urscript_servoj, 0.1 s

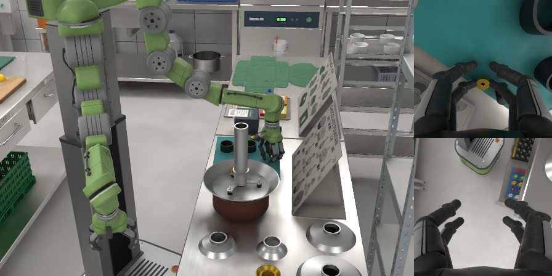R joints 47 8 60 26 121 151 36, 378 -492 177, -19 28 -94, 82 58 1, 75, tips 18 -45 147, 18 45 147, -18 45 146, -18 -45 147. L joints 23 5 37 40 30 -98 -18, 496 374 24, 0 0 -100, -91 42 0, 19, tips 18 18 146, 18 -18 147, -18 -17 145, -18 18 145. Torso joints 837. Base. Camera 1198 -1354 1149, -44 76 -48, 87 49 -3
servoj([0.8167, 0.1446, 1.0438, 0.4595, 2.1122, 2.6315, 0.6306]) # right
rq_move(104) # right
set_thumb([0.018, -0.045, 0.147]) # right
set_index([0.018, 0.045, 0.147]) # right
set_middle([-0.018, 0.045, 0.146]) # right
set_ring([-0.018, -0.045, 0.147]) # right
servoj([0.4053, 0.0799, 0.6512, 0.7004, 0.5261, -1.7143, -0.3176]) # left
rq_move(216) # left
set_thumb([0.018, 0.018, 0.146]) # left
set_index([0.018, -0.018, 0.147]) # left
set_middle([-0.018, -0.017, 0.145]) # left
set_ring([-0.018, 0.018, 0.145]) # left
set_torso([0.837])
set_base([0.000, 0.000, 0.0000])

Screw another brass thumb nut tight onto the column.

rq_move(103) # right
set_middle([-0.018, 0.045, 0.147]) # right
servoj([0.4014, 0.0430, 0.7142, 0.7255, 0.5565, -1.7826, -0.2831]) # left
set_thumb([0.018, 0.017, 0.146]) # left
set_middle([-0.018, -0.001, 0.138]) # left
set_ring([-0.018, 0.001, 0.138]) # left
set_base([0.000, 0.000, 0.0004])
